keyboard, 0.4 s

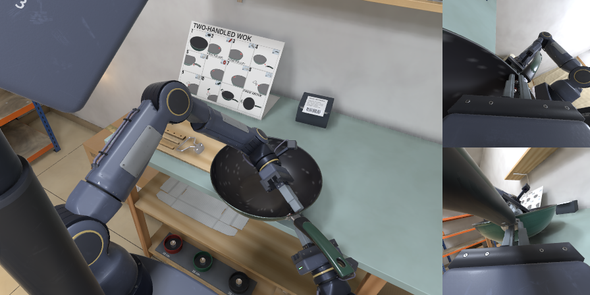R 203 681 469, -35 -28 90, 90 15 40, 7. L 200 658 497, 47 26 -84, -52 -69 -50, 8. Base. Camera 746, 0 67 74, 100 0 0

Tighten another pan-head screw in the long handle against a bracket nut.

R> x3 L> a3 r1 s2 i16 e15 l38 x2
